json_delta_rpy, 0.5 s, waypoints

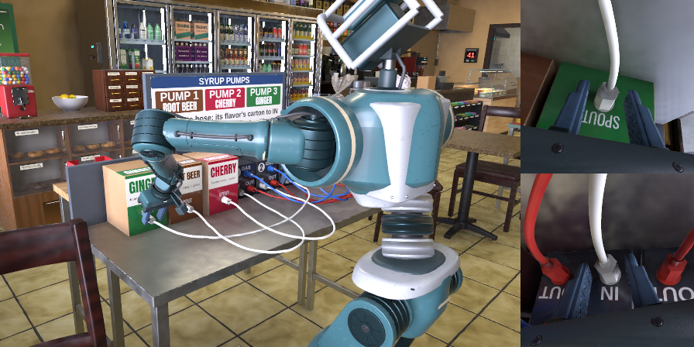R 658 -363 841, 58 -15 -80, 0 98 -19, 37. L 606 285 854, 56 -2 -83, 1 100 -2, 39. Base. Camera -461 844 1326, 70 -66 -27, -68 -73 2

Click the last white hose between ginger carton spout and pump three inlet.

{"right": {"position": {"x": -4.7, "y": -0.3, "z": 7.0}, "rotation": {"roll": 0.2, "pitch": 0.2, "yaw": 0.0}, "grip": 0.37}, "left": {"position": {"x": -4.4, "y": 0.3, "z": 5.9}, "grip": 0.37}, "base": {"forward": -0.1, "left": 0.0, "turn_left": 0.0}}
